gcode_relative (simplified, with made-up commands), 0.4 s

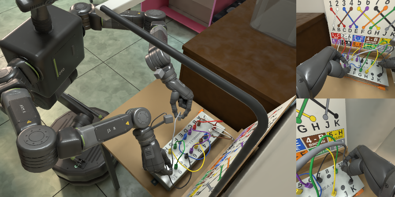R 657 -217 90, 49 19 -85, 36 -93 0, 0, tips 16 37 125, 16 59 126, 7 45 63, -10 43 56, -22 42 51. L 626 -39 168, 11 -51 -86, -98 -22 0, 0, tips 16 -37 124, 16 -60 125, 7 -45 63, -10 -43 56, -22 -42 51. Base. Camera 714 -543 900, -24 57 -79, 92 39 0

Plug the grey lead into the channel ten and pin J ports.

T1 G91 G1 X0.1 Y-0.1 Z-0.4
T1 M100 (thumb) -1.4 -0.6 0.3
T1 M100 (index) 0.2 0.1 -0.1
T2 G91 G1 X-0.1 Y-0.3 Z0.5
